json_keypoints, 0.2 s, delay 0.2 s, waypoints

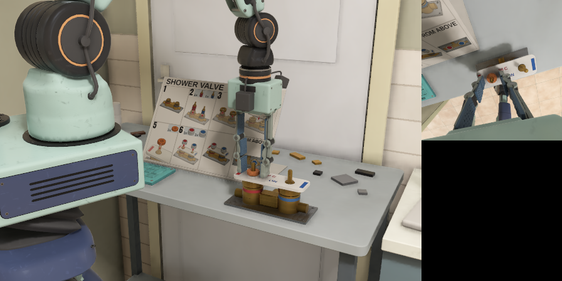R 406 1 91, 0 0 -100, 37 -93 0, 41. Base. Camera -193 -702 450, 54 78 -31, 82 -57 -1
{"arm": {"points": [406.0, 1.3, 211.0, 395.1, 30.0, 91.0, 417.7, -27.2, 91.0]}, "base": [0.0, 0.0, 0.000]}

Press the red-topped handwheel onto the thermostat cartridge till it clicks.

{"arm": {"points": [406.4, 3.1, 239.3, 392.6, 38.4, 119.4, 419.9, -31.9, 119.2]}, "base": [-0.2, 0.0, 0.000]}
